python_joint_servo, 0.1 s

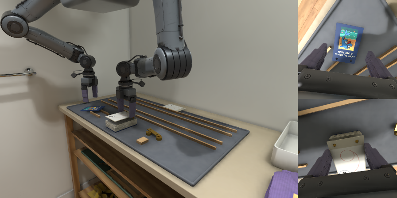R joints -2 15 -65 101 -61 -84 -53, 118 10 69, 0 0 -100, -1 -100 0, 79. L joints -55 22 10 122 -44 -59 -6, 95 318 81, 0 0 -100, 84 54 0, 94. Torso joints 623. Base. Camera -378 -634 372, 68 68 -28, 71 -71 1
right.servo_j([-0.028, 0.264, -1.128, 1.771, -1.059, -1.470, -0.927])
right.gripper.move(0.079)
left.servo_j([-0.961, 0.380, 0.173, 2.132, -0.765, -1.034, -0.097])
left.gripper.move(0.094)
torso.move(0.623)
base.move(0.000, 0.000, 0.000)

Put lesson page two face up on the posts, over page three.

right.servo_j([0.015, 0.276, -1.181, 1.747, -1.025, -1.430, -0.913])
right.gripper.move(0.071)
